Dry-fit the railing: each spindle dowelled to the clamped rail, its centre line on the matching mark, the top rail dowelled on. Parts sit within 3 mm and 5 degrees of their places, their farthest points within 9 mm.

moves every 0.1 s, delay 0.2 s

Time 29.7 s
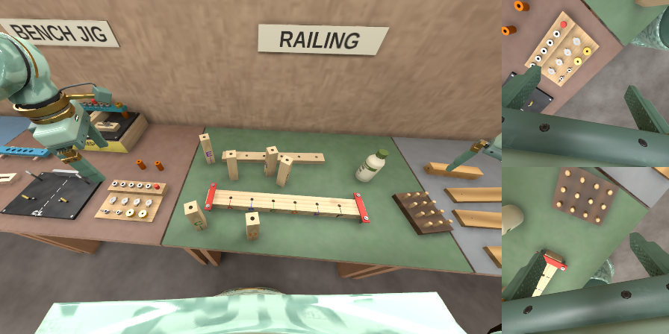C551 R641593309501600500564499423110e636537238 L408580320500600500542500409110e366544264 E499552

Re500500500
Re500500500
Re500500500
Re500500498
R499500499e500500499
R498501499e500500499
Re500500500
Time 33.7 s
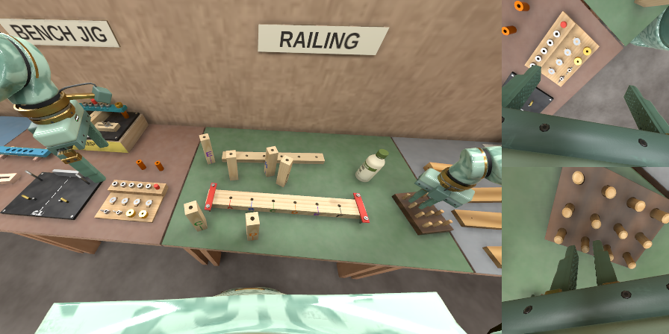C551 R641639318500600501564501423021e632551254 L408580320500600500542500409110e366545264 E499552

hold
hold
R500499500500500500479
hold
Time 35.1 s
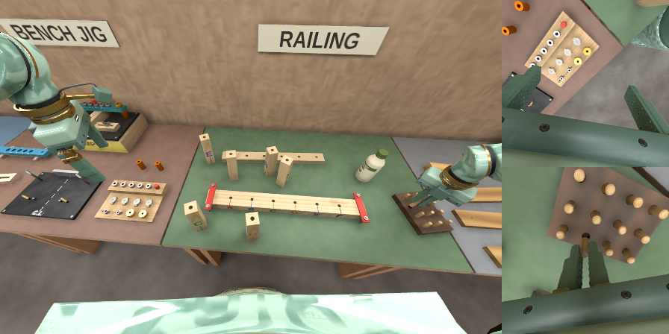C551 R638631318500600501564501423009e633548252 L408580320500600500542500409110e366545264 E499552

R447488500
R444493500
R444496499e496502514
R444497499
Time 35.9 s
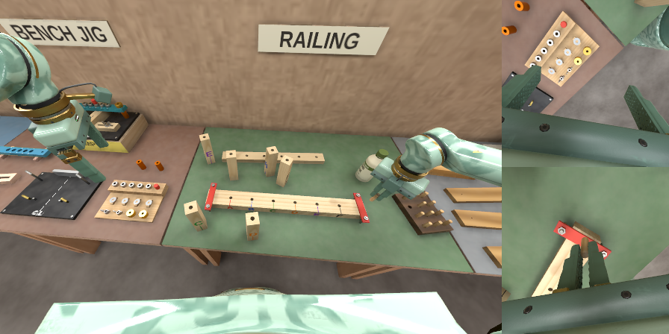C551 R593624318500600501564500423009e630549260 L408580320500600500542500409110e366545264 E499552

R465506499
R478508499
R490505500
hold
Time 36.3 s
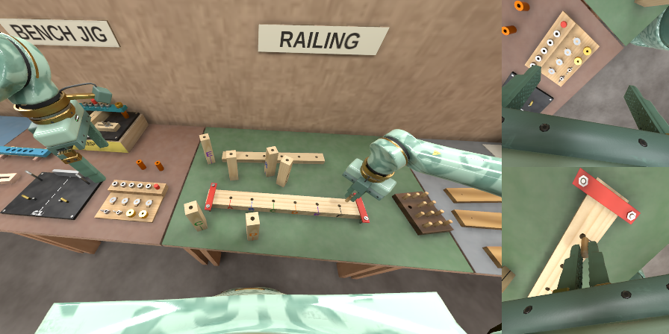C551 R577627318500600500564500423009e626554268 L408580320500600500542500409110e366545264 E499552

hold
hold
R501506499
R501513499
R501516499
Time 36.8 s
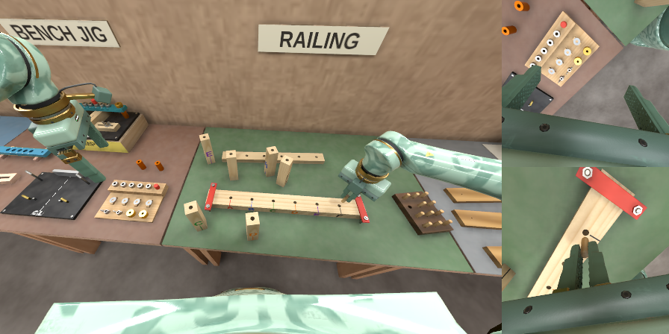C551 R576627319500600501564501423009e625555269 L408580320500600500542500409110e366545264 E499552

R500515500
R500513499
R500511499
R500511499
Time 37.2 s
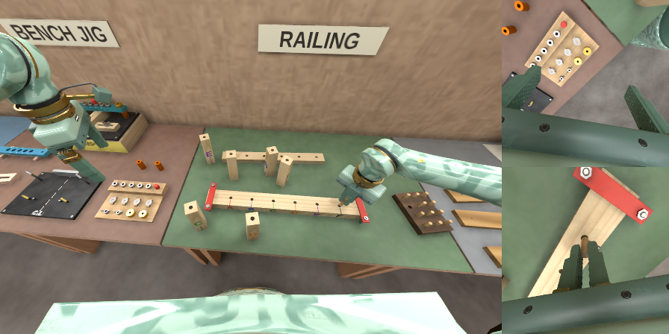C551 R576634318500600500564500423009e624558269 L408580320500600500542500409110e366545264 E499552

R500512499 L500500500
R501514499
R501516499
R501515499
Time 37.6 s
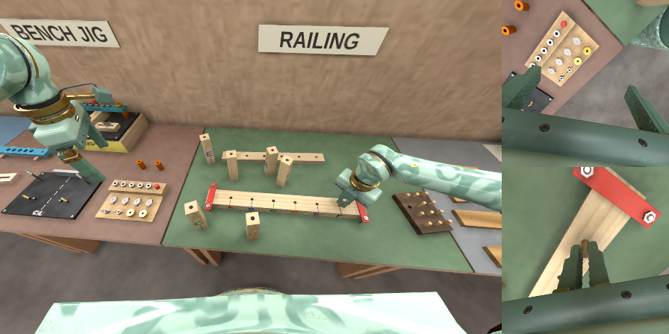C551 R576638319500600501564501423009e624559270 L408581320500600500542500409110e366545264 E499552

R501514498
R501513498
hold
hold
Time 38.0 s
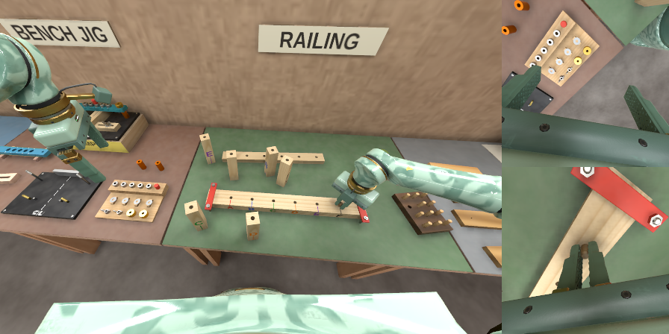C551 R577641319500600501564501423010e624561270 L408581320500600500542500409110e366545264 E499552

hold
R501504498
R501501498499500500511
R501500498
hold
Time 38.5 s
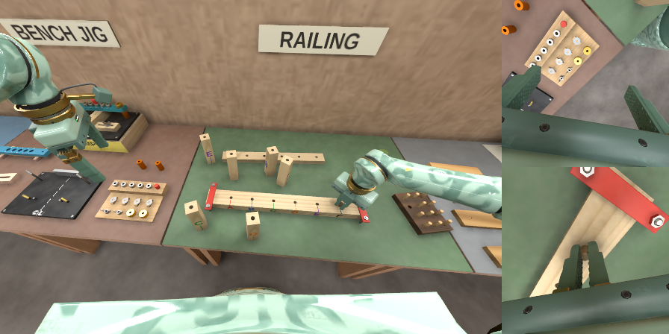C551 R576641318500600501564501423010e623561270 L408581320500600500542500409110e366545264 E499552

hold
R500498500
R500491500
R501483500
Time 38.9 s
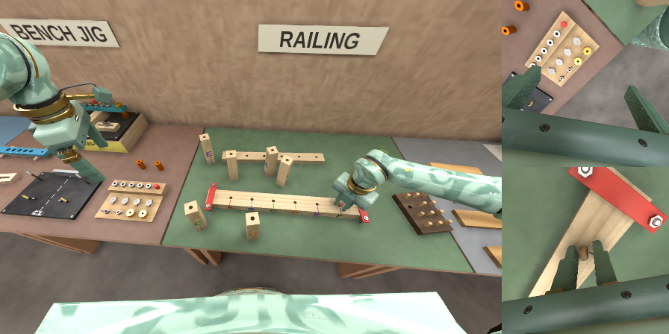C551 R577641318500600500564500423020e623561270 L408580320500600500542500409110e366545264 E499552

R507473501
R516468502
R532475504
R546487506
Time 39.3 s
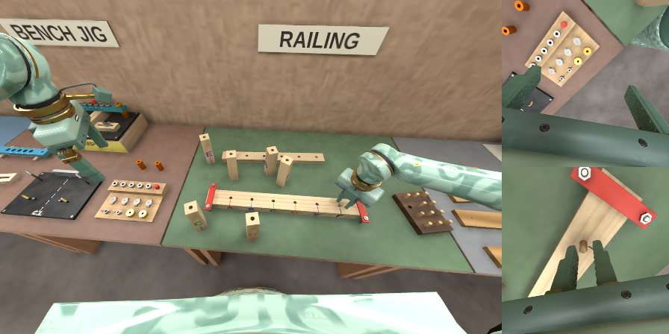C551 R579632318500600500564500423020e626555267 L408580320500600500542500409110e366545264 E499552

R552495507
R554498508
R553500507
R553501507
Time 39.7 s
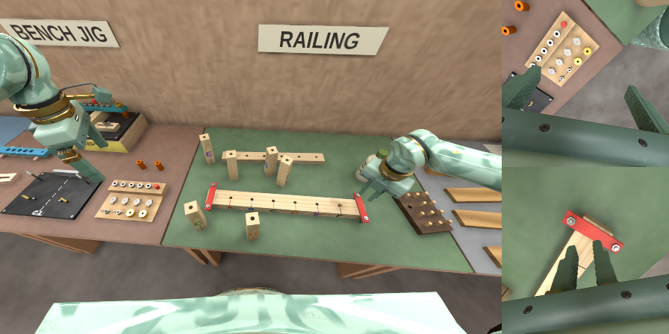C551 R598627321499600500564500423020e630550259 L408580320500600500542500409110e366545264 E499552

R552501507
R552501507
R550503507e499498504
R545505506
